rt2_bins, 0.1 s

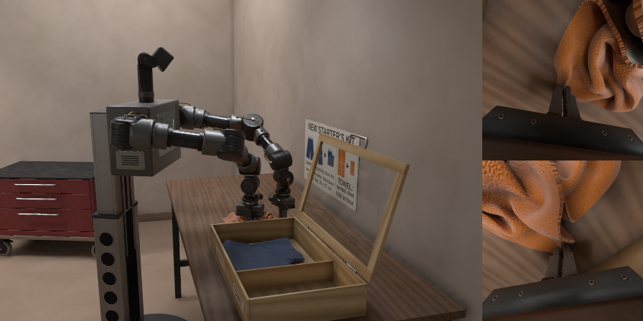R 478 24 21, 0 0 -100, 99 -11 0, 5. L 604 163 21, 0 0 -100, -72 70 0, 5. Base. Camera 747 -1707 717, -17 96 -22, 98 17 -1

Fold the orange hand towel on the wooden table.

0 127 128 141 128 128 128 248 127 129 141 128 128 130 249 128 128 128
